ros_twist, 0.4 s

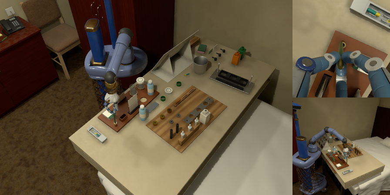R 85 -610 1041, -2 -25 -97, -77 63 -14, 5, tips 0 -11 147, 8 4 147, -10 6 147. Base. Camera 484 -1623 2332, -11 66 -74, 99 11 -5

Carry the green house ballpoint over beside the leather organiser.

twist: {linear: {x: -0.007, y: -0.004, z: -0.001}, angular: {x: 0.16, y: 0.00, z: 0.00}}
gripper: {position: 0.000}
thumb: {thumb_x: 0.000, thumb_y: 0.000, thumb_z: 0.000}
index: {index_x: 0.000, index_y: 0.000, index_z: 0.000}
middle: {middle_x: 0.000, middle_y: 0.000, middle_z: -0.002}
cmd_vel: {linear: {x: 0.000, y: 0.000}, angular: {z: 0.000}}
